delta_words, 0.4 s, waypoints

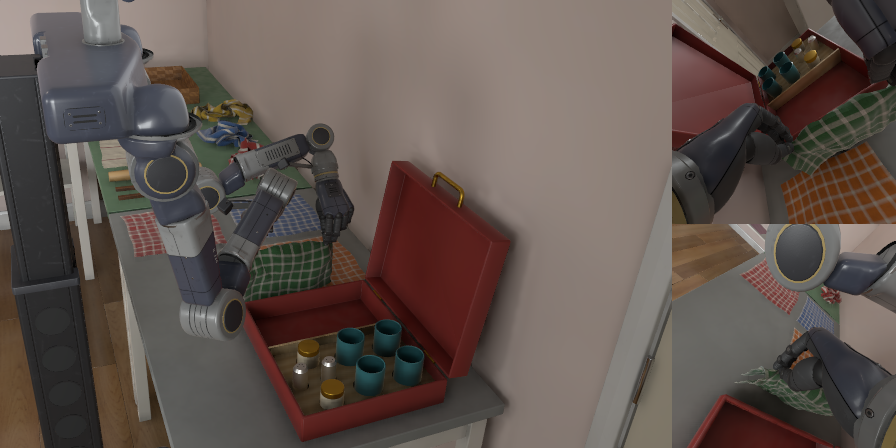R -147 796 1349, 0 100 0, -40 0 91, 0, tips 12 47 121, 23 50 125, 6 61 123, -10 43 56, -22 41 51. L 23 794 1423, 0 100 0, -40 0 92, 0, tips 17 -43 124, 23 -56 124, 6 -48 126, -10 -43 56, -22 -41 51. Base. Camera 952, 3 47 88, 100 -5 0

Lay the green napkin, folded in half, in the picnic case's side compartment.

R right 5 down 1 tipaway 0t505507497i497490496m500500500r500500500l501499501 L right 5 down 2 tipaway 0t501472486i498511495m498515491r500500500l500500500 B500500500
